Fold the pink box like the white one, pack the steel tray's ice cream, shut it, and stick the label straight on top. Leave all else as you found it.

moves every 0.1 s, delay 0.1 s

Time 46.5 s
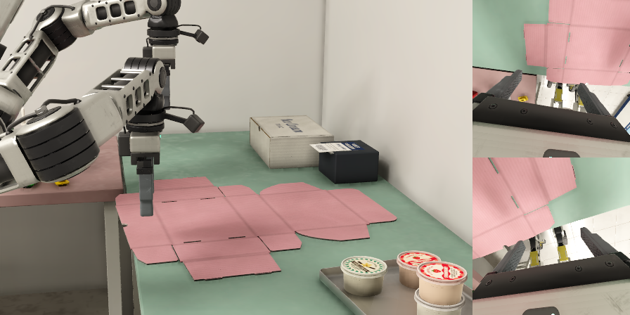C515 R461599554500600500508500400110e441556486 L461575652500600500509500400110e397537681

hold
R500498500 L500498500
R500492500e500491500 L500492500e500492500
R500483500e500483500 L500483500e500483500
R500476500e500478500 L500476500e500478499
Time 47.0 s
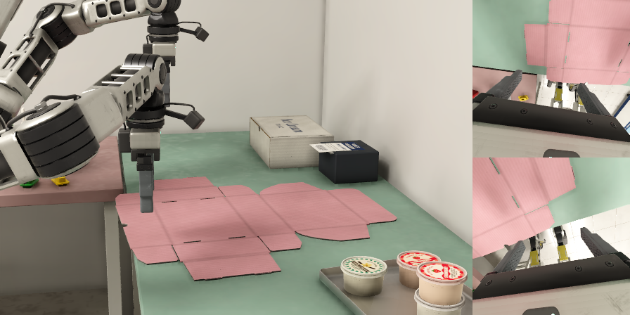C515 R461598554500600500508500400110e441555486 L461574652500600500509500400110e397536681

R500475500e500478501 L500474500e500478499
R500476500e500478501 L500476500e500478499
R500479500e500479500 L500480500e500479500
R500481500e500480500 L500481500e500480501
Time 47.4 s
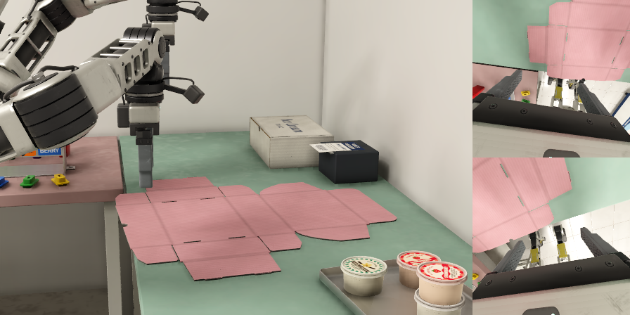C515 R461586554500600500508500400110e440545486 L461562652500600500509500400110e397526681

R500481500e500480500 L500481500e500480501
R500480500e500479500 L500480500e500480500
R500483500e500481500 L500483500e500481501
R500490500e501486499 L500490500e500485502
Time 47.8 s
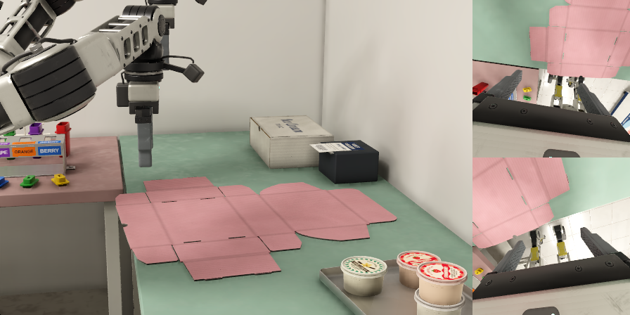C515 R461578554500600500508500400110e440536486 L461553652500600500509500400110e397517681

R500497500
hold
hold
hold
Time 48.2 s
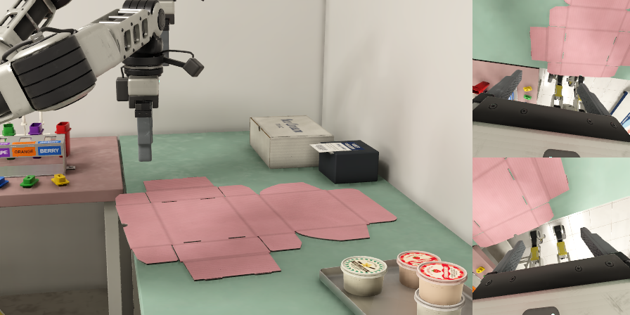C515 R461576554500600500508500400110e441532486 L461552652500600500509500400110e397513681

hold
B503500505
B510500518
L500500501 B519501536
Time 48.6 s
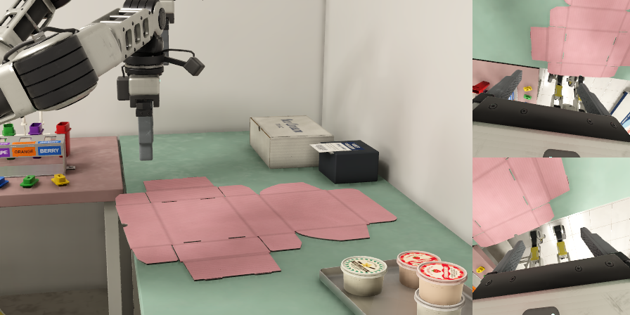C515 R462576555500600500510500400110e441532486 L460552653500600500510500401110e397513682

B527501551
R501500502 B531501558
L500500501 B530501556
B524501546
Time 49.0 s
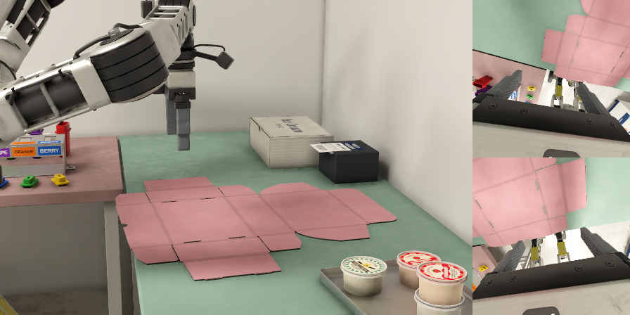C515 R475576573500600500525500403110e463532500 L459552669500600500525500403110e392513687

B515501530
L500499499
R499500498 L500499498
hold
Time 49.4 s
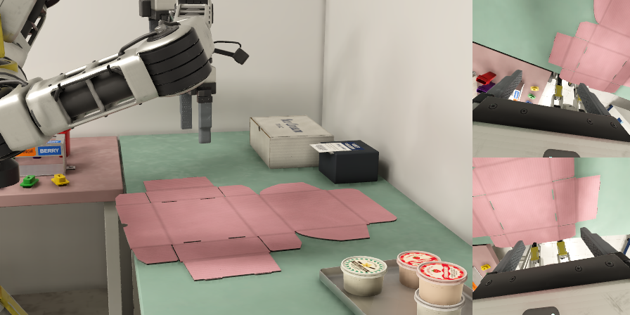C515 R480576582500600500532500405110e477532511 L457552677500600500532500405110e388513691

hold
hold
hold
hold
R496514489500501500480 L495521494500501500482
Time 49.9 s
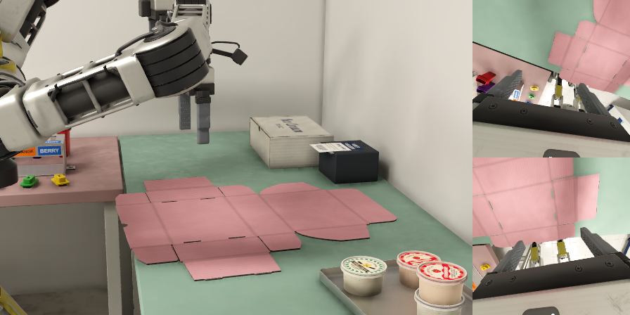C515 R480576582500600500531500405110e476532510 L457552677500600500532500405110e388513690

R493528477500501500461 L490542487500501500463e493520516
R492533472500501500500 L488550484500501500500
R492532473500501500480 L488548485500501500482
R491533473500502500500 L488548485500502500500e497524514
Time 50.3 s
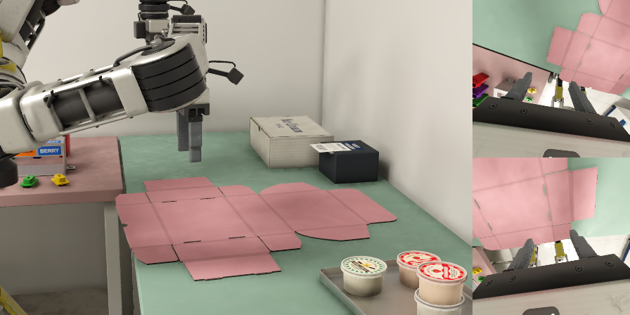C515 R478586574500600500530500405071e475538502 L453566672500600500531500405073e386520695

R491533473500502500480 L488549485499502500482
R491532473 L488549485
R491532473500501501481 L488548485500501500482e503521509
R492532474 L488548485500502500500
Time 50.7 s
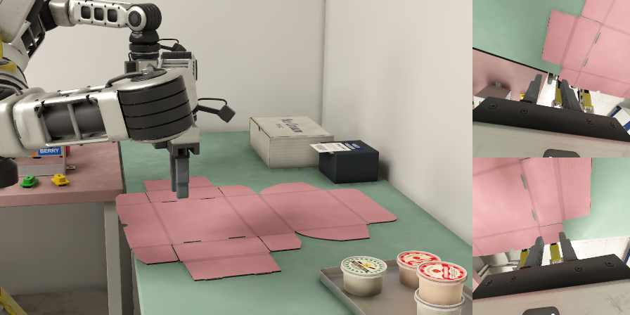C515 R474600562501600500528500404031e471546490 L448587666500600500529500404037e385529700

R493532477500501500488 L488549485500502500481
R493531480499502500500 L489547487e508522505
R495530484e491510487 L491544488500501500500
R497527491e495508492 L494540492
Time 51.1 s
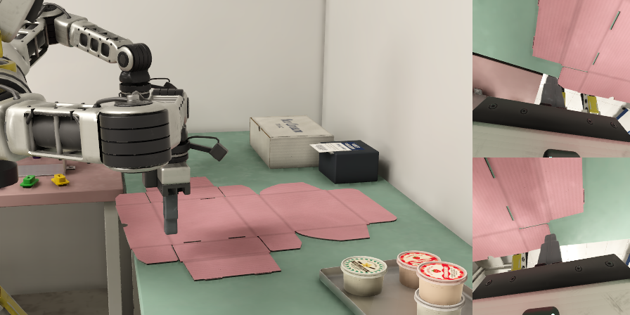C515 R470614552500600500526500404000e466553480 L443608659500600501526501404000e388538703

R498524494e497508496 L496535494e509517502
R499521497e500507499 L498529497e506520503
R500516500 L500522499
R500509501 L500512500
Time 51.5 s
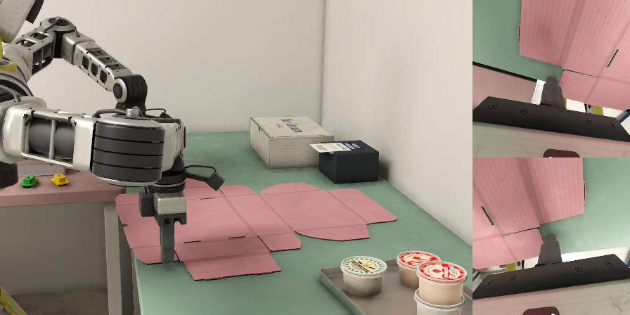C515 R470625549500600500526500403000e464557478 L441624656500600500526500403000e392546704

hold
hold
R499501506 L501501494
R497500511 L502501489
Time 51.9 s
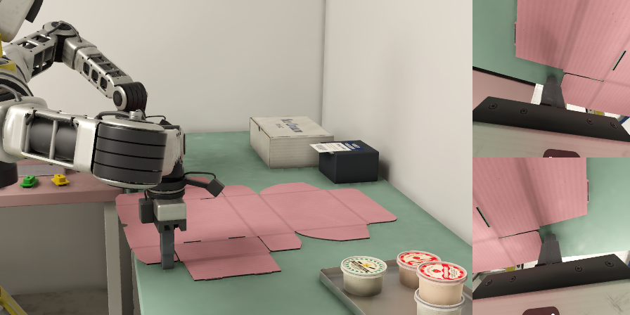C515 R469627549500600500526500403000e465557479 L441627656500600500526500403000e393547704

R498500510 L502500490
R499499504
R500496502501500500500 L501496497
R500491502 L501492496
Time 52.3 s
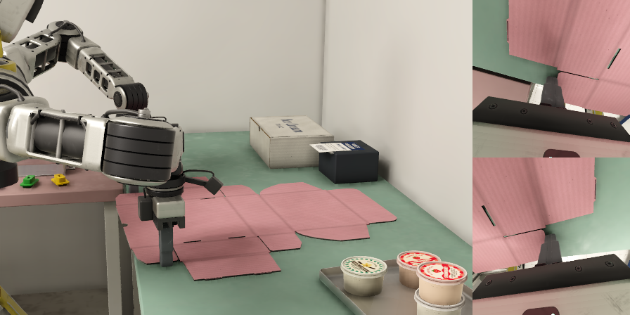C515 R469627552500600499526499403000e467557482 L442627654500600501526501403000e396547703

R499485504 L501485495
R498480507 L501479493
R497476511 L503476489
R497479512 L503479488
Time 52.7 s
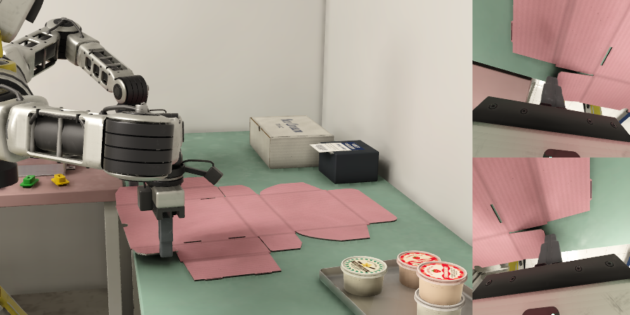C515 R469621552500600499525499403000e467555482 L442621653500600501526501403000e395545703

R500502501 L500502500
R503525488 L497525513
R502528491 L498528509
R500516501502500500500 L501515498498500499500e502504500
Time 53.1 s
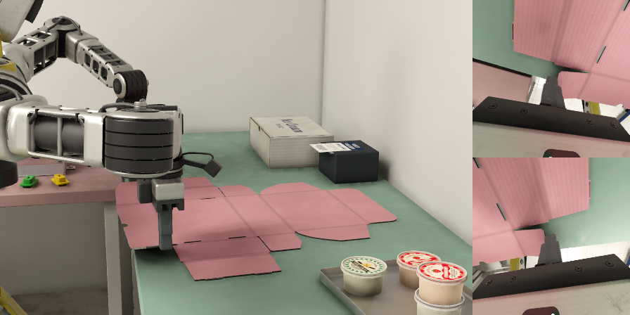C515 R469621552500600499526499403000e467556481 L442622653500600501526501403000e394546703

R498497509508500502500e495498494 L502496492492500497500e491499502
R497482512515500504500 L503481488485500496500
R495474518519500504500 L504474482482500495500
R494475522518500505500 L506475478482500495500
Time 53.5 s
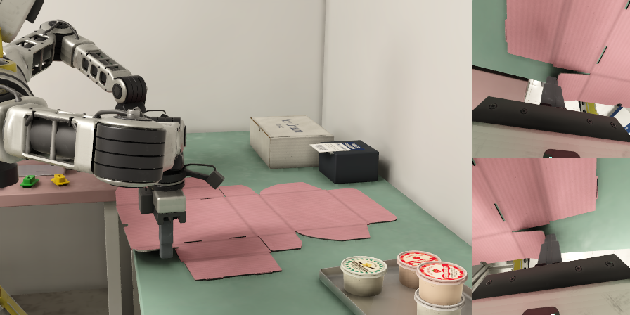C515 R468622554497599510525510404000e463556477 L442622652503599490526490404000e390547705

R493478526515500504500 L506479474484500496500
R493482527511500502500 L507483473489500497500
R492487529506500501500 L508487471494500498500
R492493531 L508493470499500500500
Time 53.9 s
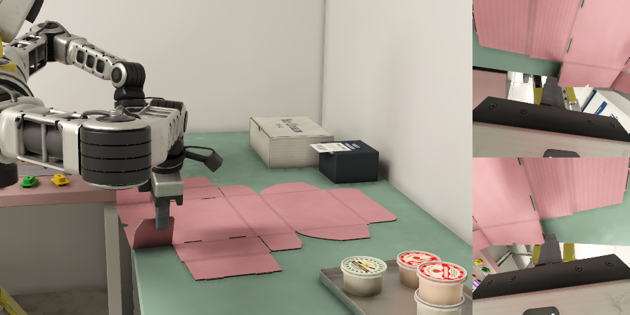C515 R466612564492595531524532408000e461556475 L445612642508595469524468409000e387547705

R493501531495500499500e530490539 L508501470505500502500e540484485
R493508529489500497500 L508508471510500503500e550480476
R494515525486500496500 L507514475514500503500
R495520520485500496500 L505519480515500503500
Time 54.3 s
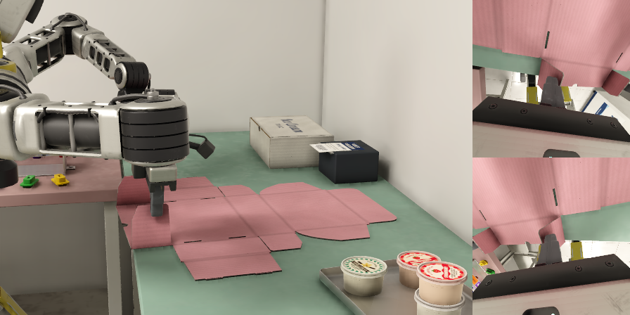C515 R462612577494597525525525406000e474552492 L448612629506597475525474407000e403541699

R496521514485500496500 L503522485515500504500
R497521509486500496500 L503521491514500504500
R499519505491500498500 L501518495509500502500
R500513501 L500513499
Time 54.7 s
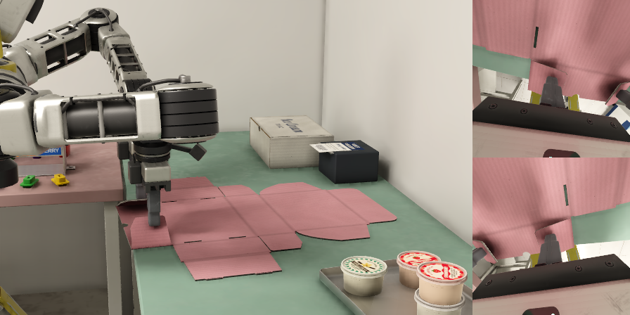C515 R460621584500600503525503403000e481551515 L450621622501600497526497403000e423538684

R501491494 L498491506
R503470486 L497470514
R507467473 L493467527500500500500
R512477463 L492478538e461492528
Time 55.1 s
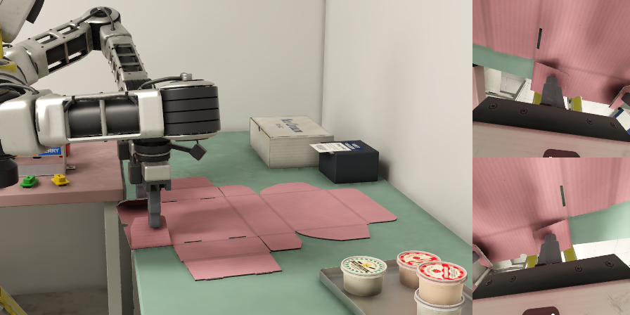C515 R461618581500600500525500403000e481550513 L450618624500600500526500403000e421536685

R523493464 L503493543e467500523
R534505471 L516505542
R543510479 L527510539
R547509486e495504489 L533510535
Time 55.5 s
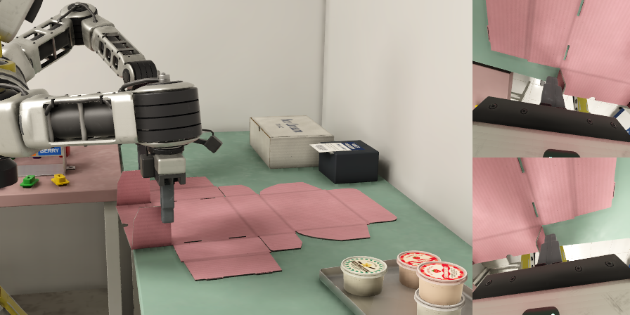C515 R471613567500600500525500403000e475549495 L451613641500600499526499403000e408536695

R549509491e499501497 L539508532
R551508496 L542508529
R551508497 L544507527
R551507498 L543507527
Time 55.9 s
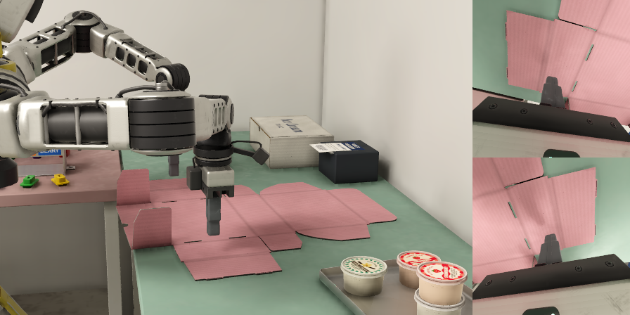C515 R492617562499600500525500403000e474551493 L467617656500600500526500403000e410541695

R548508499 L542508525e522509487
R545510500 L540510522e524509484
R538512501 L535512517
R530513503 L528513512
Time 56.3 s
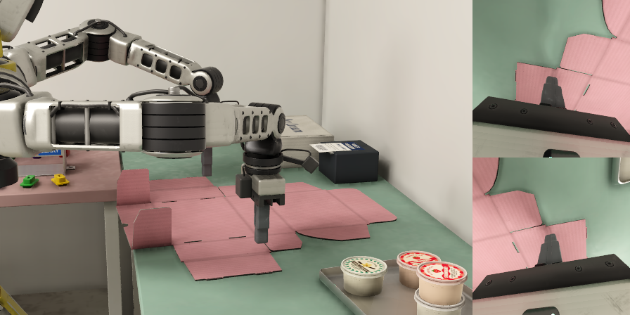C515 R513621562499600500525500403000e478553500 L485621667499600500526500403000e420545690

R520514504 L519514507
R512514504 L512514502
R505509502 L506509500
hold
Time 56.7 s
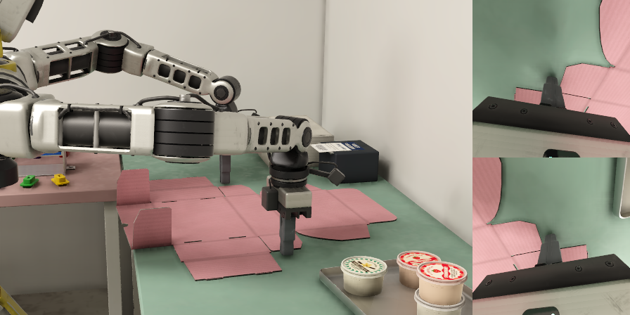C515 R522627563499600500525500403000e480557507 L494627670499600500526500403000e426551685

hold
R500501507 L503501494
R500500513 L504501489
R499500511 L503500491
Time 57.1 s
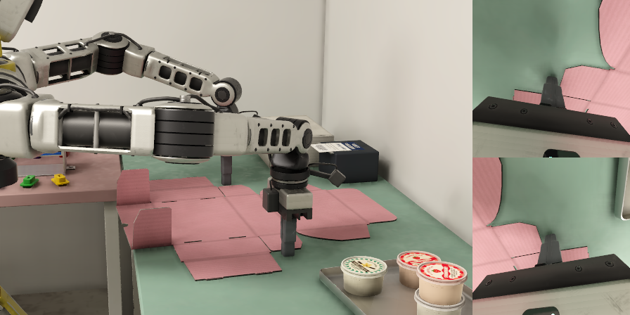C515 R522627564500600500525500403000e480557507 L494627670500600500526500403000e427552684

R499499504 L501500496
R499496502 L501496497
R499491503 L501491497
R499484504 L501484495
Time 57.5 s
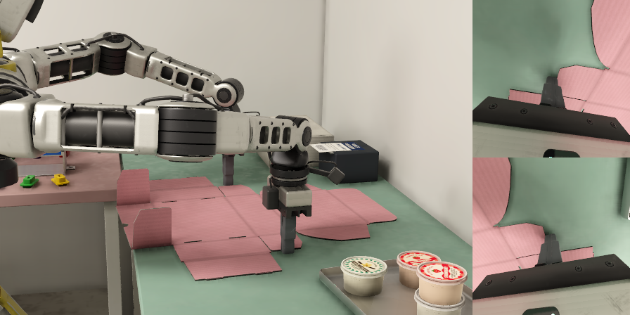C515 R523626566500600499525499403000e481557509 L495627668500600501526501403000e428551683

R498479507 L501480493
R497476511 L502476489e501485496
R496479512501499500500 L503479488
R499502501 L500501499
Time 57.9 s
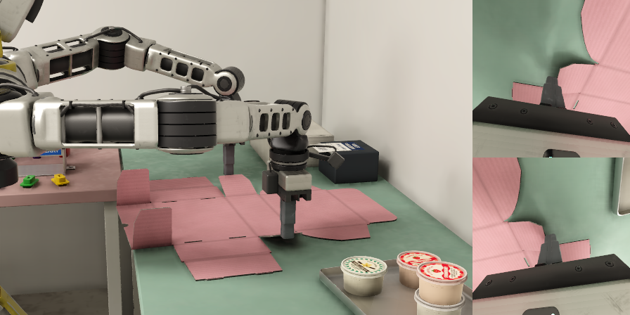C515 R522618568500600499525499403000e481554510 L496619666500600501526501403000e427547683

R503526488 L497525512
R502530491 L497529509
R499516501502500500500 L500516499498500499500
R497496508508500502500 L502497492492500498500
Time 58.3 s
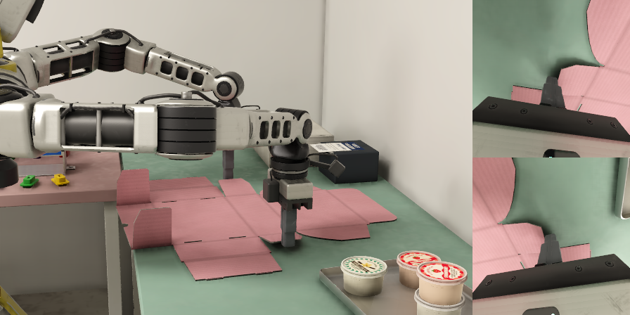C515 R523624566500600500526500403000e481557509 L495624668500600500526500403000e427550683

R497482512514500504500e496497488 L503482488486500496500
R495475518518500505500e495496486 L504474482482500495500
R493474523518500505500 L505474477482500495500
R492478526515499504500 L507479473485500497500
